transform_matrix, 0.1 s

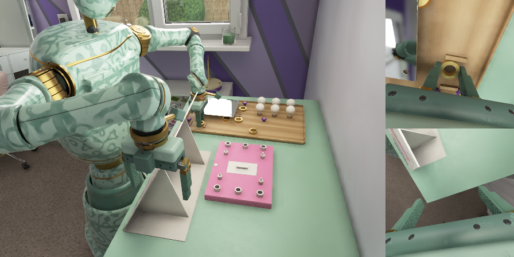R 509 -369 282, 0 1 -100, 100 3 0, 110. L 323 291 19, 1 -1 -100, 7 -100 1, 35. Base. Camera 767 -731 700, -36 76 -54, 92 39 -7
right matrix: -0.031 1.000 0.003 0.509 0.999 0.031 0.006 -0.369 0.006 0.003 -1.000 0.282; gripper: 0.110
left matrix: 0.997 0.073 0.009 0.323 0.073 -0.997 -0.009 0.291 0.008 0.010 -1.000 0.019; gripper: 0.035
base: 0.000 0.000 0.000

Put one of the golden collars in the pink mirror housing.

left matrix: 0.997 0.073 0.009 0.323 0.073 -0.997 -0.009 0.291 0.009 0.009 -1.000 0.024; gripper: 0.001
